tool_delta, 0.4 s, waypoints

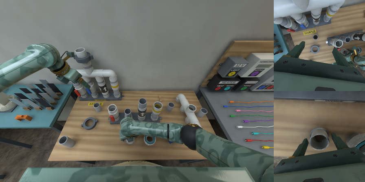R -47 706 181, -1 100 0, 96 1 27, 79. L -311 389 377, 12 96 24, 90 -1 -43, 94. Base. Head 0 50. Camera 1457, 0 77 64, 100 0 0

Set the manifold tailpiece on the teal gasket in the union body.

R500500500500501500463 L500500500500500500500 B500500500
